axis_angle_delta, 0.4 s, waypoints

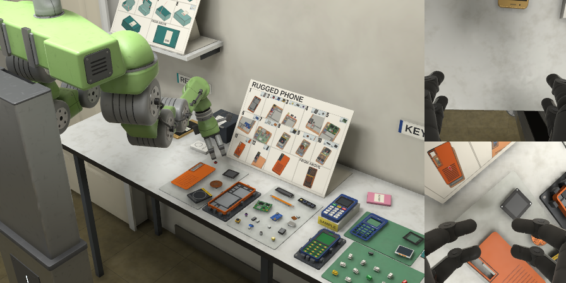R 604 14 60, 9 -28 -95, -63 -76 17, 39, tips 18 -28 131, 18 27 131, -18 27 131, -18 -26 131. L 532 357 164, 0 0 -100, 0 -100 0, 126, tips 18 74 147, 18 -74 147, -18 -74 147, -18 74 147. Base. Camera -617 -1088 1077, 63 59 -50, 66 -75 -3

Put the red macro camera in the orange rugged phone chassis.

right position: 1.3 1.1 0.1; rotation: 0.24 -0.04 0.97 12.8; gripper: 1.9; thumb: 0.0 1.1 0.0; index: 0.0 -1.1 0.0; middle: 0.0 -1.1 0.0; ring: 0.0 1.1 0.0
left position: 0.0 0.0 0.0; rotation: 1.00 0.02 -0.01 0.1
base: 0.0 0.0 0.0
